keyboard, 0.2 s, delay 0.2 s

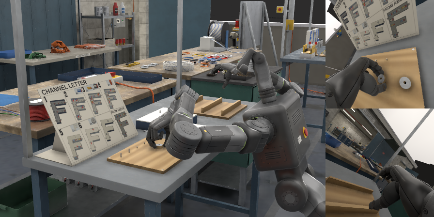R 298 406 2153, -42 77 49, -50 -64 58, 86, tips 15 -4 124, 21 98 125, 4 97 125, -13 98 122, -27 94 107. L -12 551 1540, 0 100 1, 99 0 10, 26, tips 15 -23 125, 24 -65 126, 6 -65 125, -10 -40 66, -22 -39 60. Base. Camera 566, 0 25 97, 100 -1 0

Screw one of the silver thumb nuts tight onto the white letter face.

L> x20 thumb 0 1 0 index 0 2 0 middle 0 2 0
